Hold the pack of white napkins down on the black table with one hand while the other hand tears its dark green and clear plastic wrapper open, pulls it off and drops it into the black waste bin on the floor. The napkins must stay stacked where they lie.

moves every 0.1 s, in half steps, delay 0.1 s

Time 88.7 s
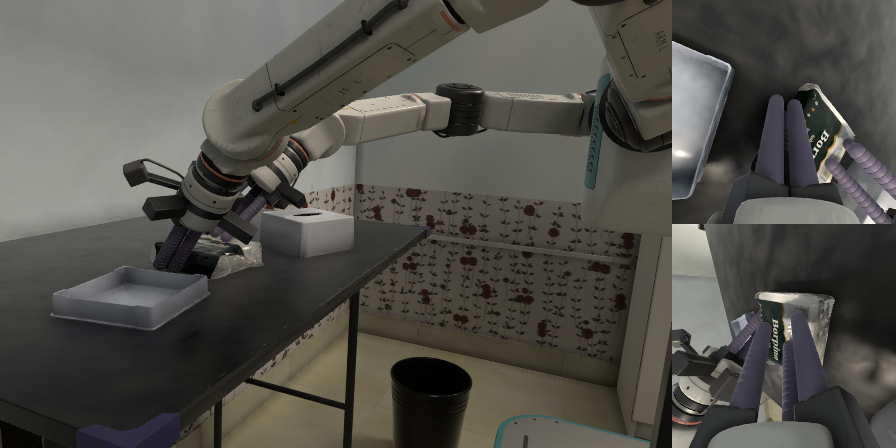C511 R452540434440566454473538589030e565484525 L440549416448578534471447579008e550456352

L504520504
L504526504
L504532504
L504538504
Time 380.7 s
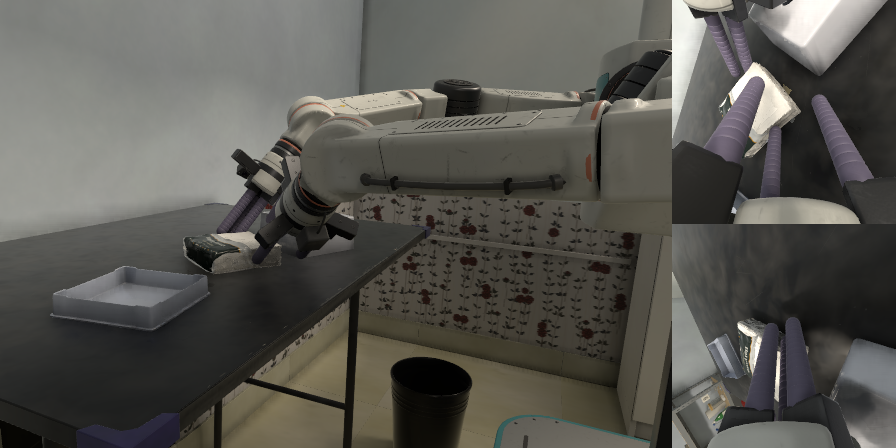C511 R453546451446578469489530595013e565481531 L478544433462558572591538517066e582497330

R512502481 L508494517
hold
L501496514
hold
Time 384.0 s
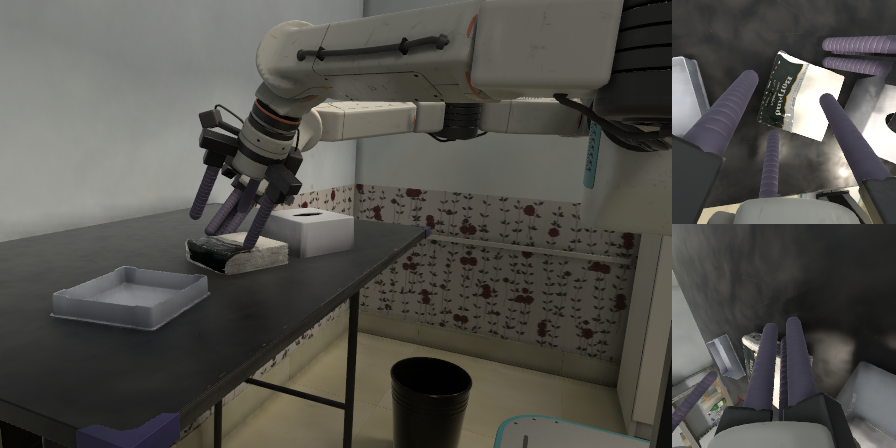C511 R448547451449578464481531593015e565486525 L460536424461587530514473595083e558482340

L504534500503484490500
L502520500
L504512500
L504506502500500500500
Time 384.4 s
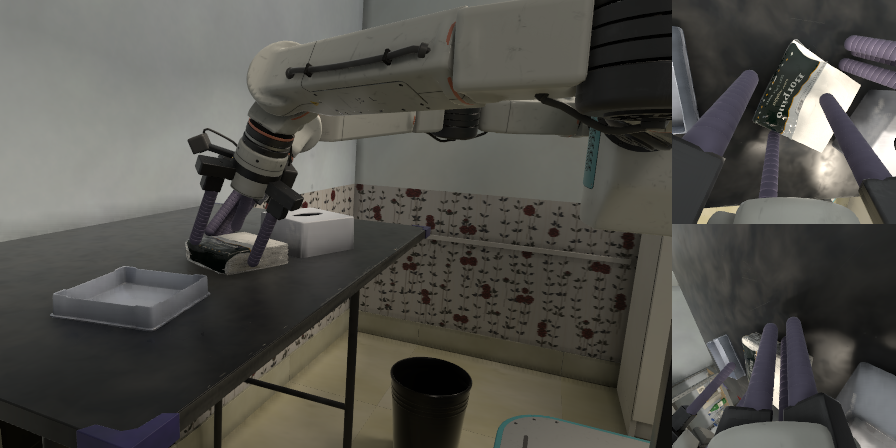C511 R448547451449578464481531593015e565486525 L460544424464589528502471596083e557482341

L502502502
hold
hold
hold
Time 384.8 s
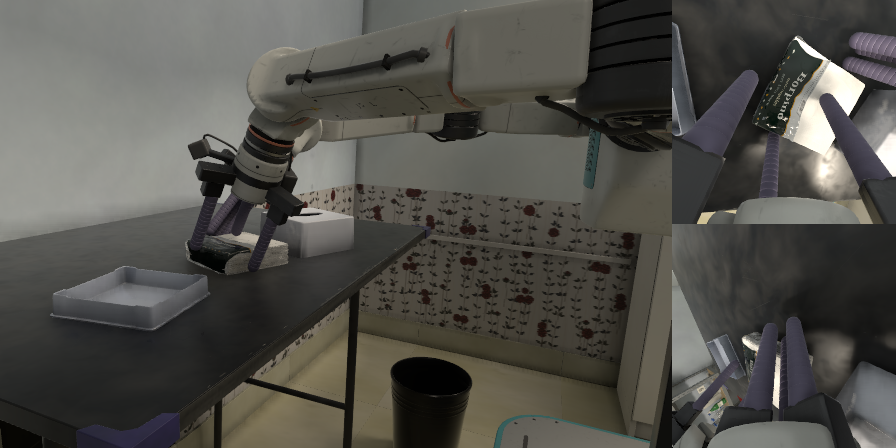C511 R448547451449578464481531593015e565486525 L460544424464589528502471596083e557482341

hold
hold
L502494500
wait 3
R512496495 L502500504496498498492
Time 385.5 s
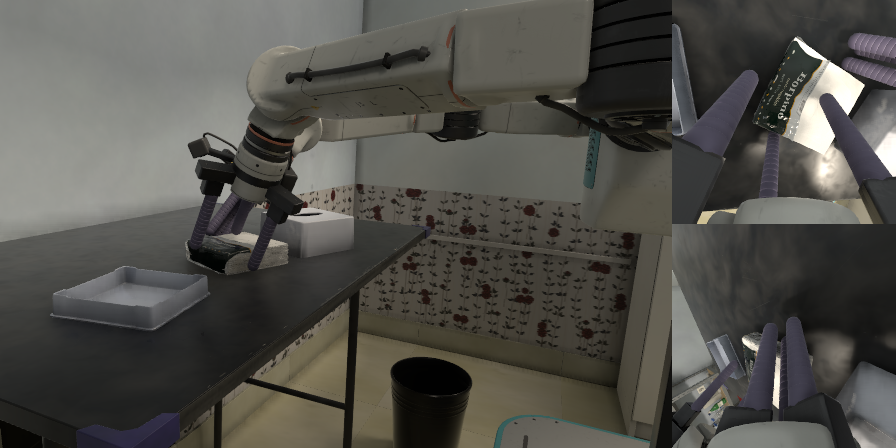C511 R448547451449578464481531593015e565486525 L460544424464589528502471596083e557481341

R517496488 L501504506494496497488
R519496486 L499504508496496496500
R517498486 L499502508496496498496e481500512
R516498480 L499500510496496500500
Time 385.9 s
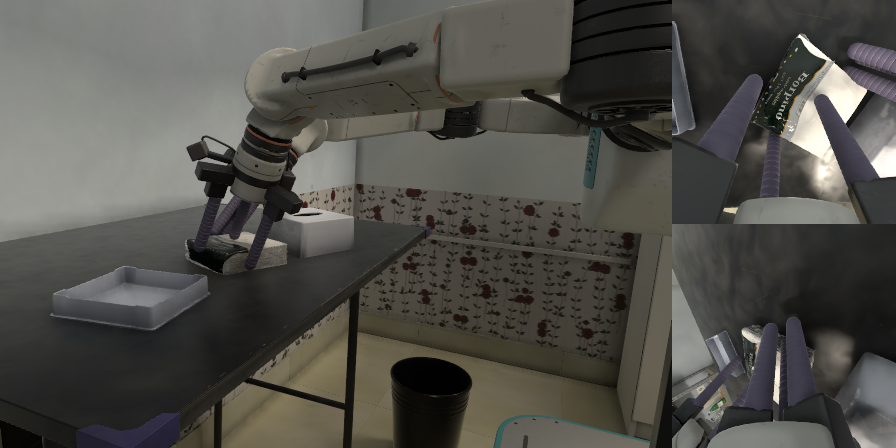C511 R451547449449578465482530594014e565484526 L460545425465591523499475597068e554480343

R516498476 L499500514498496498497
R516496476492498499500 L497500514495498494500
R516494478488500499500 L497498512493500491496
R516492478486500499500 L499498514493502489500
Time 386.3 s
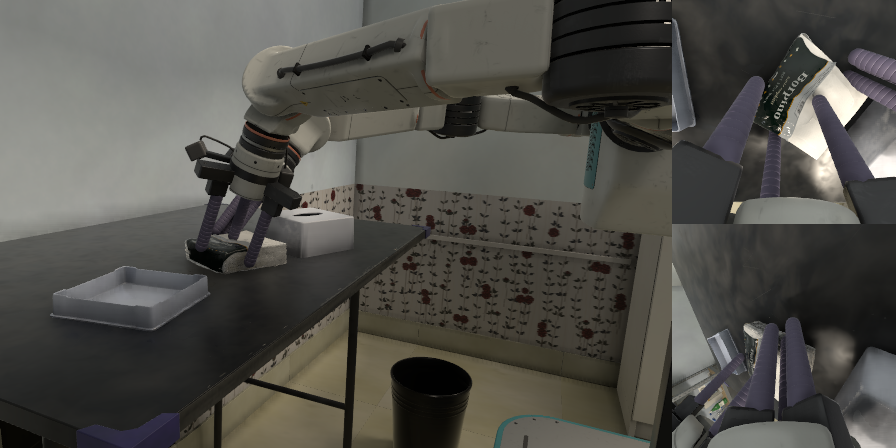C511 R451546448448577463482532593013e565484527 L460545425468593519497478598064e552479345

R516488476484498500500 L499498512491502487496
R514488476484498500500 L499498512491502487500
R514488476484498498500 L499498512491500487496
R516488476482498498500 L501498512489500487500
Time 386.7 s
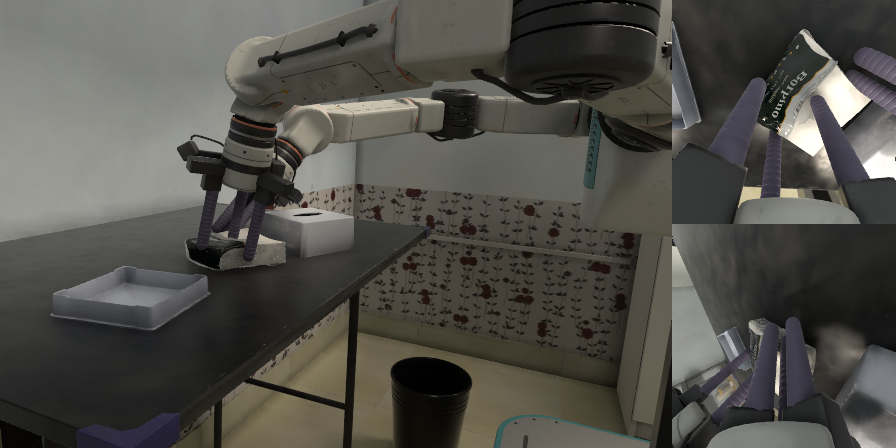C511 R452545448448574457483540590013e565486533 L460544426480597512497487599060e545475351

R516488476482498498500 L501498512489500487497
R516486476482498498500 L501500512486502485500
R515482474482498498500 L503500512486502485497
R515484474482498498500 L503500512486500485500
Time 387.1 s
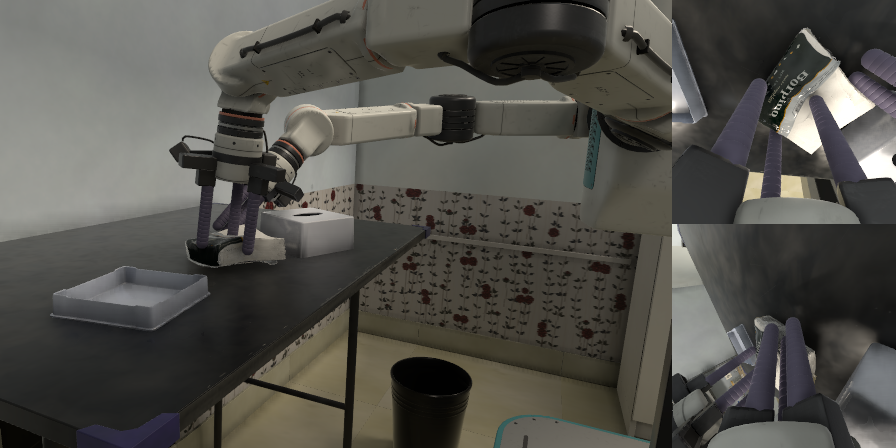C511 R452544448448570451484549586013e566488537 L460543426491600503497497600059e539471358

R515484472482496498500 L503502512486500485500
R515484472 L501502512491500491500
L501504510
hold
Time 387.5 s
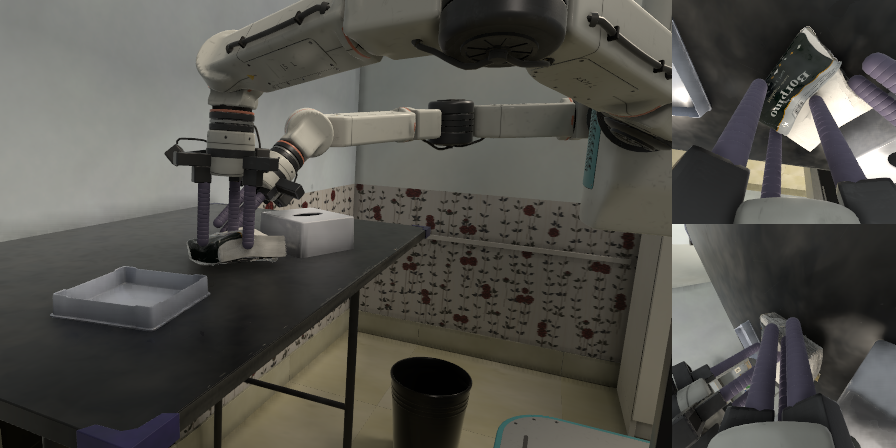C511 R452543448448567447484554583013e566490538 L460543426498600497498503600059e535468363

hold
hold
L499504506500490502500
L498504502501480506500
L496502500497476508500
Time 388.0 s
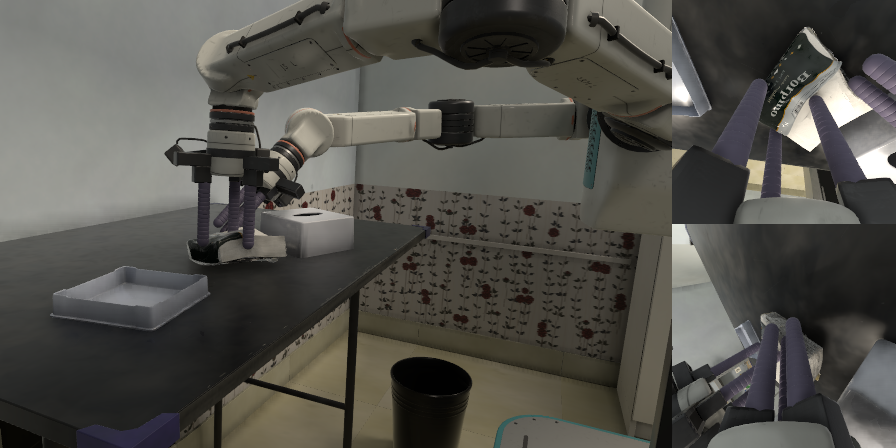C511 R452542448448567447484554583013e566490538 L460543426497600497494503600059e536468363

L496502500495476509500
R514492480 L494502503493476507497
L494500501493476507500
L494500501491476511500
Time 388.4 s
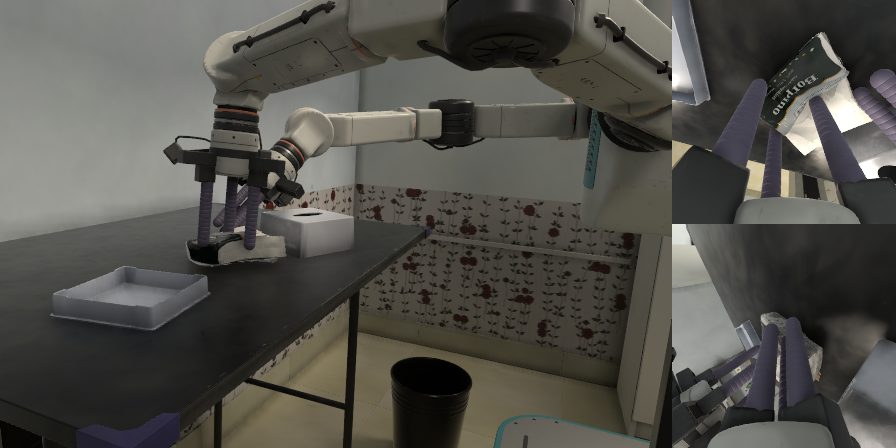C511 R452542447448567447484554583013e566490538 L460543425493600493478505597058e536468363

L494500501489476513500
L496498500487476513500
L496498502487476511500
L494498505493484509500
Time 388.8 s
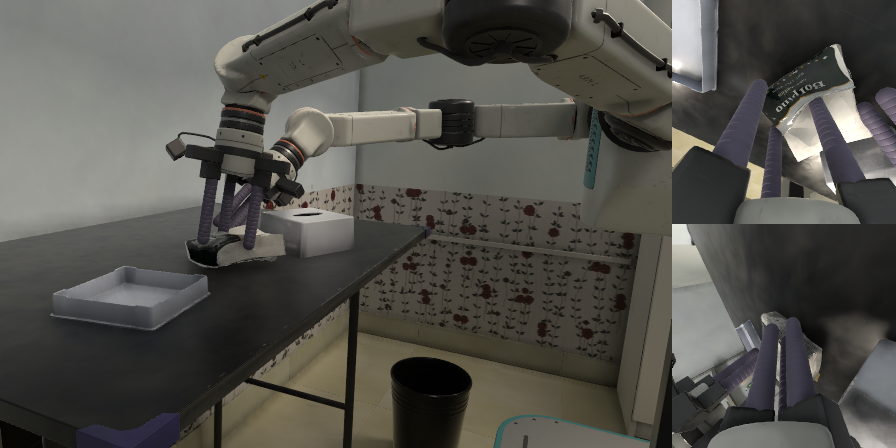C511 R452542447448567447484554583013e566490538 L459542423487598484464511593058e535466364

L494500505
L496500504498494502500
L497500506
hold
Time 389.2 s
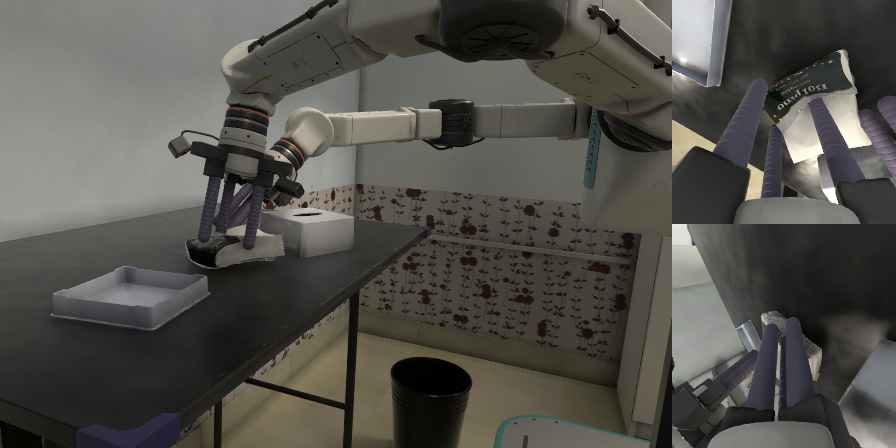C511 R452542447448566447484554583013e566490538 L459542423486597480460513591058e535466364

hold
hold
R514496480 L496500504493492509505
R512496483 L496498500484490516511
